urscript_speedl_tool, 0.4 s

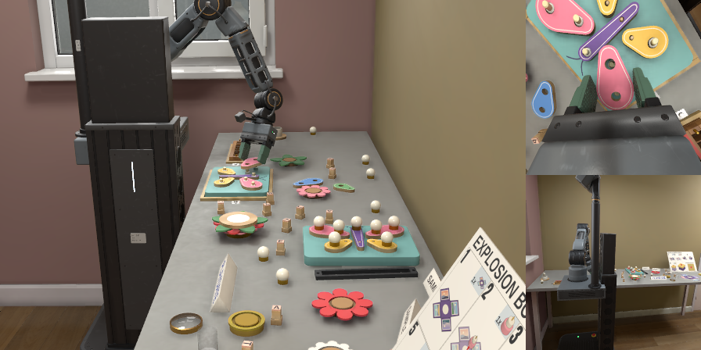R -41 545 1885, -27 85 -45, -85 0 52, 57. Base. Camera 612, -1 30 95, 100 2 0

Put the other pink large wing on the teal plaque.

speedl(in_tool([-0.026, 0.000, 0.042, 0.00, 0.00, 0.00]), a=5)
rq_move(106)
set_base([0.000, 0.000, 0.000])
